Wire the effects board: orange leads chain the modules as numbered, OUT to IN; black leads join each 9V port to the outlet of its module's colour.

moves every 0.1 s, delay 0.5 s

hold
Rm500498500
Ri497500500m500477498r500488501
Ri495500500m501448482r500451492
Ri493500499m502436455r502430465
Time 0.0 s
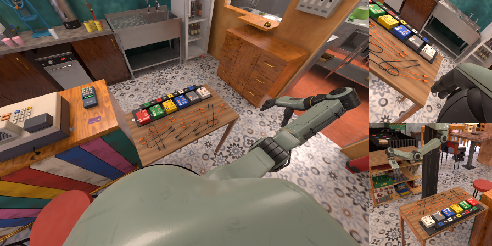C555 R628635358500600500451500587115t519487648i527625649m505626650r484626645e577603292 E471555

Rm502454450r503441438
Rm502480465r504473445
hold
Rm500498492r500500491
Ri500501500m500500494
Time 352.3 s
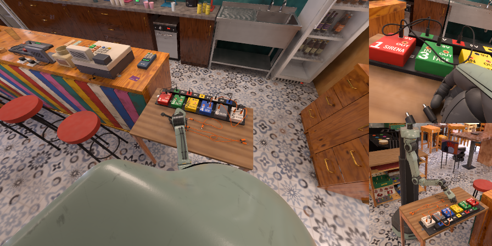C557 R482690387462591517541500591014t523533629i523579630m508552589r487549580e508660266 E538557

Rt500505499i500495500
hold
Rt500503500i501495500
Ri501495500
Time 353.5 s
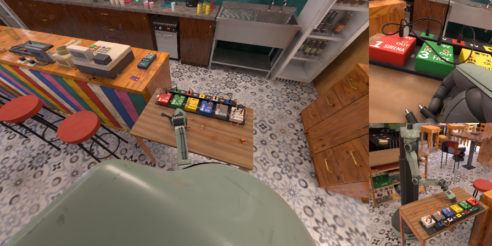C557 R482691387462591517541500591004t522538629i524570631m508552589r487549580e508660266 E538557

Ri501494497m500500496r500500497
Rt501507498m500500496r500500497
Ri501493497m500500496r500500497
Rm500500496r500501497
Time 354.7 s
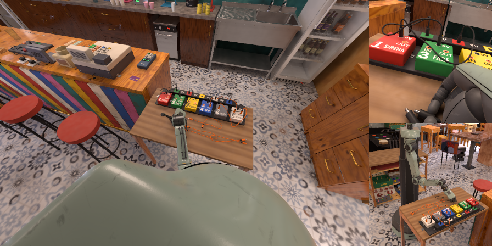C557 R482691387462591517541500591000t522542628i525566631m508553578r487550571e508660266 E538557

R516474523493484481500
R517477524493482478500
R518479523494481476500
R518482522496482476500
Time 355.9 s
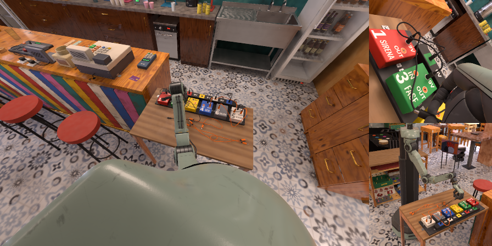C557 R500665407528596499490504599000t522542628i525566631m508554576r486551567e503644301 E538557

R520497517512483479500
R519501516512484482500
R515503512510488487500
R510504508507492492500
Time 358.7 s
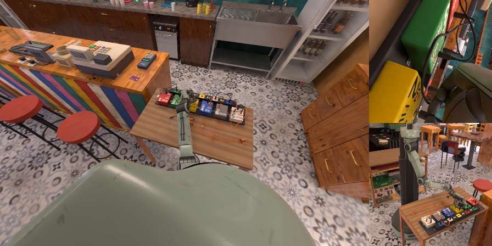C556 R521672429572540556438502578000t521542629i525566631m508553577r486551569e507652289 E538557

R501511499
R501513499
R501512499
R501513499
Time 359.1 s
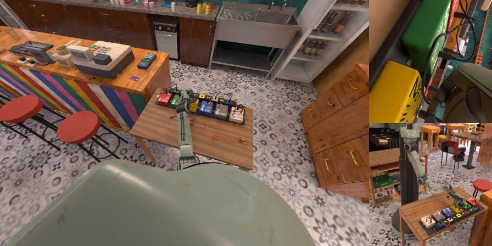C556 R521672429572540556438502578000t521543629i525566632m508554576r486551568e507652289 E538557

hold
R501513499
hold
hold
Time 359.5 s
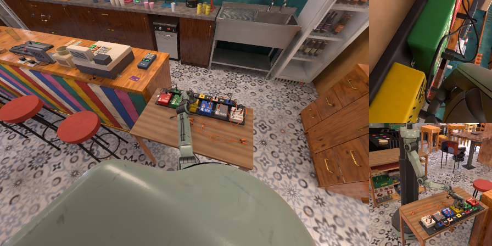C556 R521674429572539557438501578000t521543629i524566632m508554576r486551568e507652289 E538557

R501510500t505523486i505477483m500500501
R501507500t503511494i502490491m500499506r500498505
R501504499t502496499i500507497m500498509r500499506
R501502499499500500500t502491501i499513499m499500507r500497509
R500500500t502489502i499513500m499500504r500498508
Rt500492501i498510501m500500503r500499506
Rt499498500i499502500m500500505
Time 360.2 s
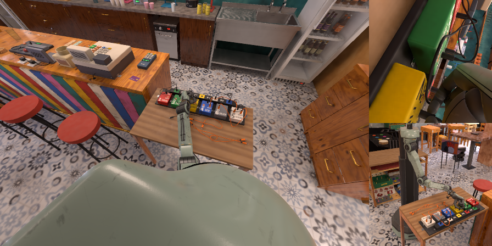C556 R521674429572539557438501578000t521543629i524566632m508554577r486551568e507652289 E538557

Rt500500499m500500504
Ri500498500
hold
hold
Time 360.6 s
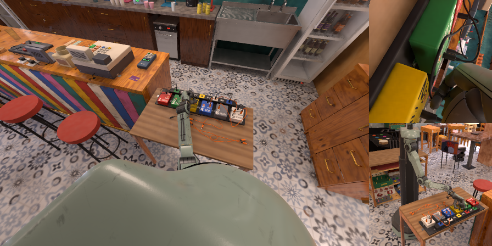C557 R521674428572540556438502578013t523534629i524579630m508553585r487548578e508652288 E538557

R499498498t500503500i501497500
R496495496t500502500i500498500r500500499
R493489494499500502500t501510497i502491496m500500497r500500497
R491482492497499505500t500501500i500498500m500500501r500500499
R491472492493499510500t500501500i500498500m500500501
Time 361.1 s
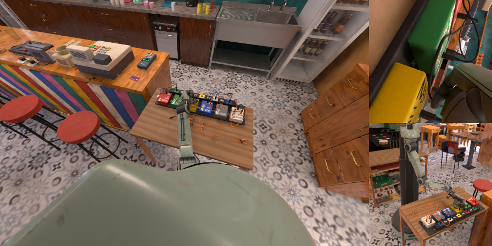C557 R521674428572540556438502578014t522533628i523579630m508552589r487548580e507652288 E538557

R492466492488499514500t500508497i501491497m500500498r500500499
R491469491485500518500t499499501i499501501m500501500r500500501
R489479488484503521500t499498502i499503502m500500501
R487493484483505523500i499506503
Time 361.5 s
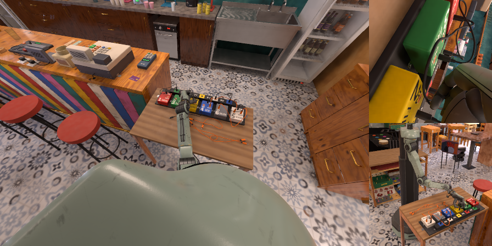C557 R519671427572541556438502578008t523537628i524576629m508552589r487548579e507652287 E538557

R485504481482507524500t500498501
R485511480483508525500
R485514479483508525500
R486515479484508526500
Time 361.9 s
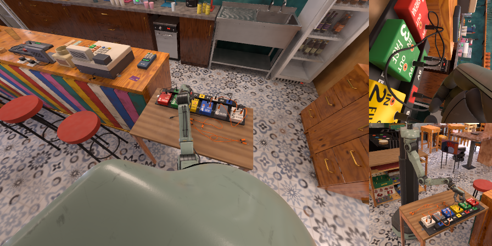C557 R515659422561563549437501577000t523543626i525569628m508552588r487548578e508650293 E538557

R486515479485509526500
R486516478485509526500
R487517478486508527500
R487517479488508527500
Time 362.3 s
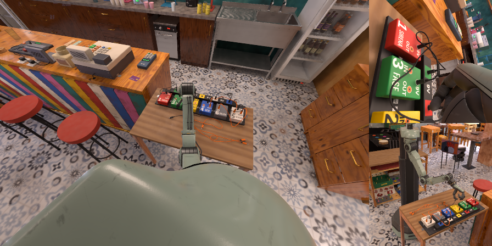C557 R507661413537589525443500583007t522538629i524575631m508552590r487548579e510646299 E538557

R488516480490507525500
R491512485492505518500
R495508490495504512500
R497503496498502506500
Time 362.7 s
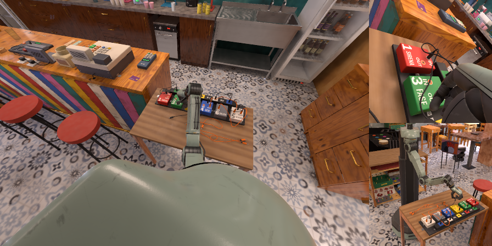C557 R499668403502600501454500589007t522538629i524575631m508552590r487548579e514646299 E538557

R499501499
hold
hold
R497503499
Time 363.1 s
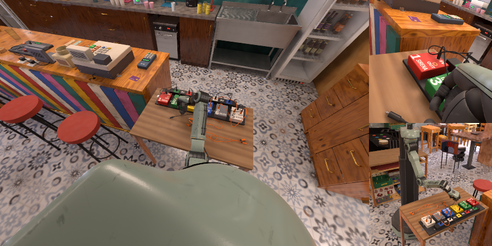C557 R493674394467593487463500593007t522538629i524575631m508552590r487548579e517649294 E538557

R493507498
R486513497
R481516496
R479518496500501500500
R481518496
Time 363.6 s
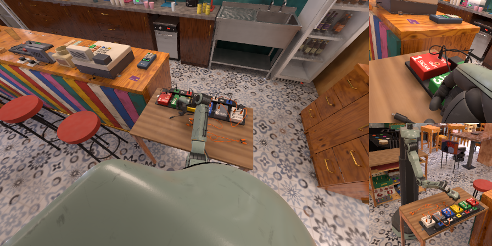C557 R492675393462591486465500594007t522538629i524575631m508552590r487548579e518650292 E538557

R486517497
R491514499
R496512499
R499510499
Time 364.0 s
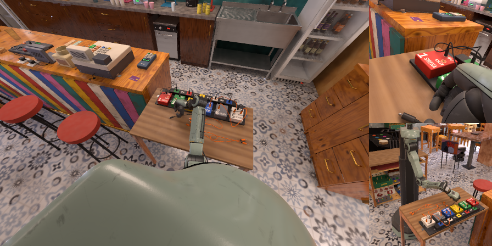C557 R486680391462591486465500594007t522538629i524575631m508552590r487548579e516651290 E538557

R500507500
R500504500
R500502500
hold
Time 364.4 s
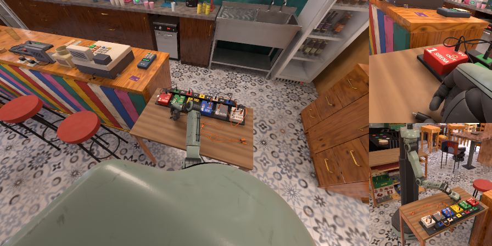C557 R480687390462591486466500594007t522538629i524575631m508552590r487548579e513653287 E538557

hold
R501500499
R501500498
R501500497
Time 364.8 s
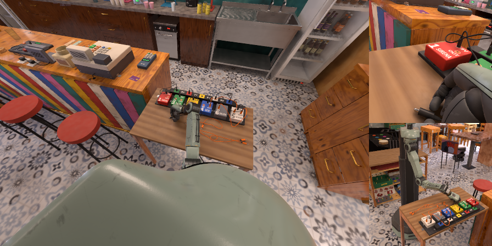C557 R479691390462591486466500594007t522538629i524575631m508552590r487548579e513653286 E538557

R501501497
hold
hold
hold
Rt499503500i500496500
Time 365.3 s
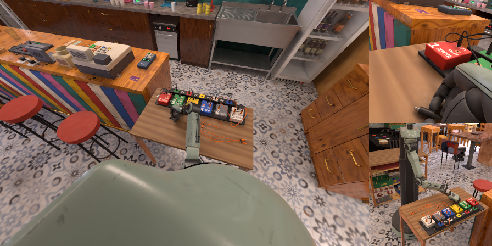C557 R480691389462591486466500594007t522538629i524575631m508552590r487548579e513653286 E538557

Rt500505500i501495500
Ri501495500
Ri501495500
R500500500t500498500i500499499
Rt500501499i500497498m500500498r500500499
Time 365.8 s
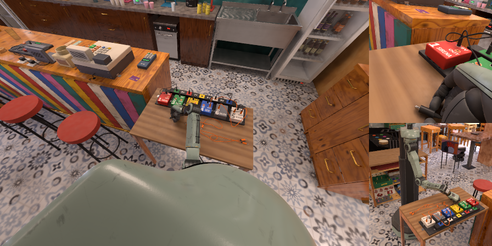C557 R480691389462591486466500594006t523538628i524575631m508552590r487548579e513653285 E538557

Rt500504498i500495497m500499496r500500496
Rt501506497i501494497
Rt501504498i501496498m500500496r500500496
Rt500503499i500497499m500500496r500500497
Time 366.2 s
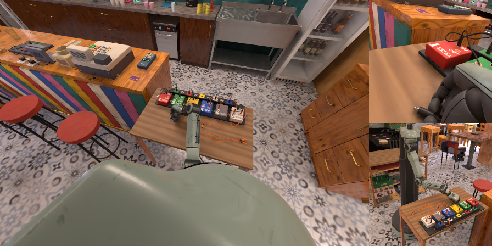C557 R480691389462591486466500594000t523542628i525570631m508552590r487548579e513653285 E538557

Rt500502500i500498500m500500496r500500497
Rm500500496r500501497
Rm500500497r500501497
R500498500t500503499m500501498r500501498
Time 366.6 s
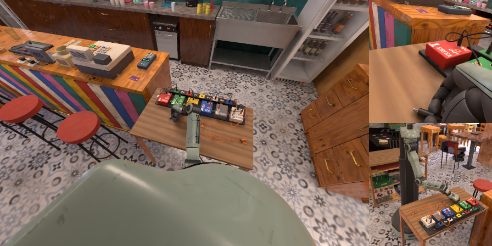C557 R480691389462591486466500594000t522542628i525568630m508552586r487548576e513653285 E538557

R500494500
R501487501500500499500
R502478502
R505469504501500496500
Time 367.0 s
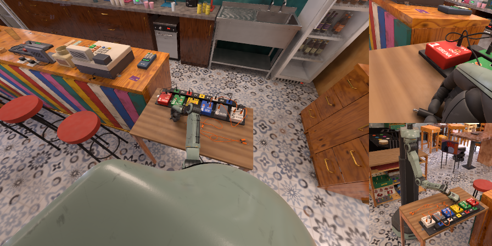C557 R480691389462591486466500594000t522542628i524568631m508552582r487549572e513653285 E538557

R510462508503500492500t501504499i501496498m500501499r500501499
R515458513504500488500m500501498
R520459518505500484500t501505498i501495497m500501498r500501498
R525462522507500480500t501506497i501494497m500500498r500501498
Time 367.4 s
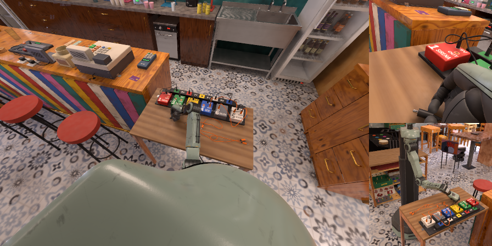C557 R480688389462592486466500594000t522543628i524568631m508553579r487550570e513653286 E538557

R528466525508499477500
R531470527509499475500t501507497i501493497m500500499
R532474528509500474500
R533478528510500474500
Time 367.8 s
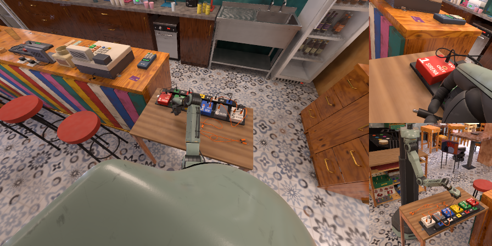C557 R485672393473596490466500594000t522543628i525568631m508554579r486550570e513650291 E538557

R534482529510500473500m500500499
R536487530510500472500
R536492530511499471500
R536498530511499471500
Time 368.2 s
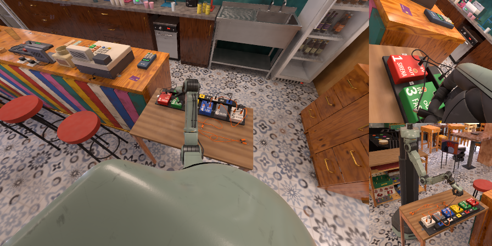C557 R499657404506600503466499594000t522543628i525568630m508554577r486551568e511644302 E538557

R536505530511500472500
R534514528510499473500
R530524525509499476500
R523527519507499481500
